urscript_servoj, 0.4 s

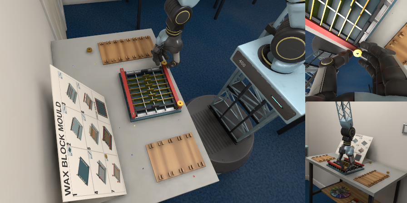R joints 62 28 26 136 -34 21 66, 398 -278 871, 0 0 -100, 30 -95 0, 24, tips 0 -22 176, 30 20 178, 0 25 180, -30 19 178. Torso joints 505. Camera 836 243 1610, -32 -40 -86, -88 46 11
servoj([1.0860, 0.4958, 0.4472, 2.3805, -0.5969, 0.3706, 1.1446])
rq_move(215)
set_thumb([0.000, -0.022, 0.176])
set_index([0.030, 0.020, 0.178])
set_middle([0.000, 0.025, 0.180])
set_ring([-0.030, 0.019, 0.178])
set_torso([0.505])

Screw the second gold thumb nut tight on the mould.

servoj([0.8779, 0.4685, 0.2147, 2.3810, -0.3115, 0.3239, 1.7547])
rq_move(241)
set_index([0.030, 0.019, 0.178])
set_middle([0.000, 0.010, 0.175])
